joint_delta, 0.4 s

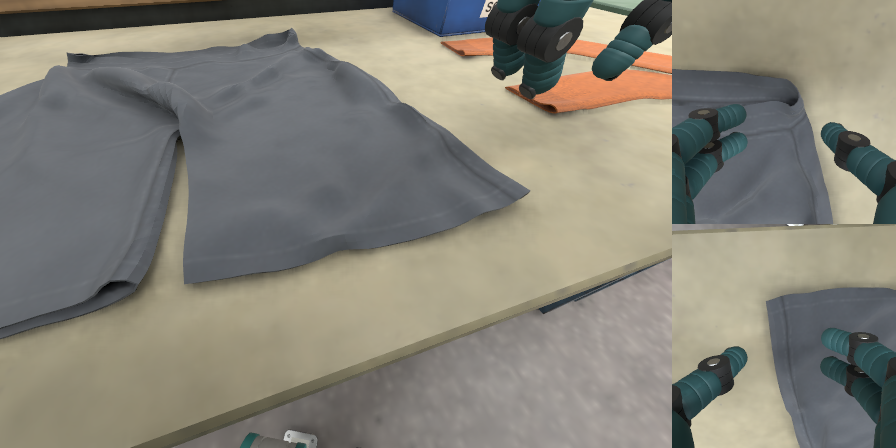R joints 93 55 -61 128 91 -93 -27, 358 -85 103, -3 6 -100, -50 87 7, 54, tips 0 -36 146, 12 35 147, -12 35 146. L joints 107 45 -81 60 -94 85 -22, 663 204 96, 12 15 -98, 49 -87 -7, 54, tips 0 36 146, 12 -35 147, -12 -35 147. Torso joints 423. Base. Head 12 52. Camera 175 15 149, 60 13 -79, 21 -98 0

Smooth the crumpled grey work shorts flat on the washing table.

R469503484501464520491501t500500500i500500500m500500500 L484462502434516498454501m500500500 B500500500
